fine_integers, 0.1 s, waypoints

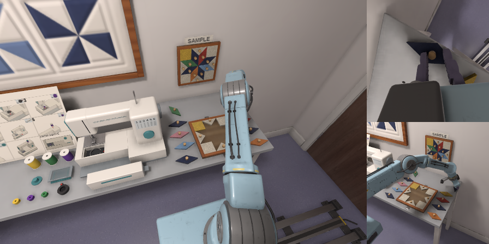R 735 -370 26, 26 -31 -91, -76 -65 0, 27. Camera 16 163 717, 65 -18 -74, -27 -96 0
73519,-37024,2640,26440,-12236,5584,2654

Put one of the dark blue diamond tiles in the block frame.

73497,-37007,2691,26435,-12237,5589,1054
